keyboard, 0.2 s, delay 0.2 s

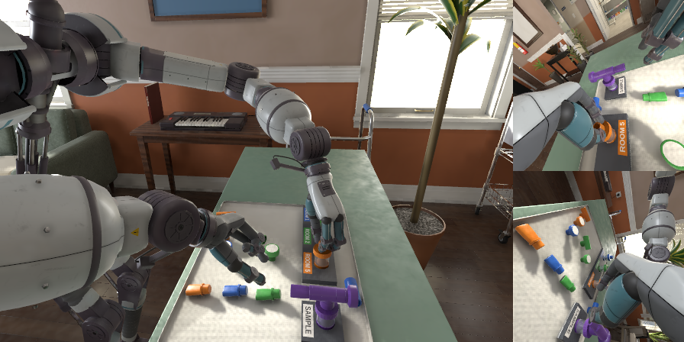R -6 444 480, 64 77 -10, 15 0 99, 24, tips 21 27 153, 22 89 155, 9 54 93. L 152 493 614, 1 100 0, -34 0 94, 11, tips 21 -42 153, 30 -73 154, 6 -73 154. Base. Camera 592, -1 43 90, 100 3 0

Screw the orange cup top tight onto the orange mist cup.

L> e15 x11
